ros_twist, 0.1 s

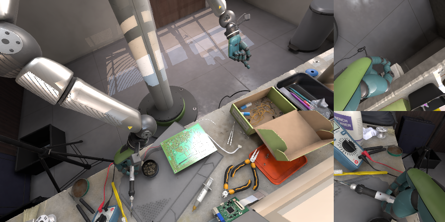R 412 -448 579, 32 -28 -91, -65 -76 1, 7, tips 15 31 124, 16 61 126, 6 44 74, -10 40 67, -22 39 60. L 438 290 597, 94 -33 -8, 8 -3 100, 0, tips 33 -78 94, 29 -110 122, 5 -40 64, -10 -38 59, -22 -38 54. Camera 651 -344 1150, -48 25 -84, 68 71 -18

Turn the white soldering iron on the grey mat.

right_twist: {linear: {x: 0.000, y: 0.000, z: 0.000}, angular: {x: 0.00, y: 0.00, z: 0.00}}
right_gripper: {position: 0.000}
right_thumb: {thumb_x: 0.005, thumb_y: 0.058, thumb_z: -0.016}
right_index: {index_x: 0.010, index_y: -0.053, index_z: -0.020}
right_middle: {middle_x: 0.000, middle_y: 0.000, middle_z: -0.010}
right_ring: {ring_x: 0.000, ring_y: 0.000, ring_z: -0.010}
right_little: {little_x: 0.005, little_y: 0.000, little_z: -0.010}
left_twist: {linear: {x: 0.000, y: 0.000, z: 0.000}, angular: {x: 0.00, y: 0.00, z: 0.00}}
left_gripper: {position: 0.000}
left_thumb: {thumb_x: 0.000, thumb_y: 0.000, thumb_z: 0.000}
left_index: {index_x: 0.000, index_y: 0.000, index_z: 0.000}
left_middle: {middle_x: 0.000, middle_y: 0.000, middle_z: 0.000}
left_ring: {ring_x: 0.000, ring_y: 0.000, ring_z: 0.000}
left_little: {little_x: 0.000, little_y: 0.000, little_z: 0.000}
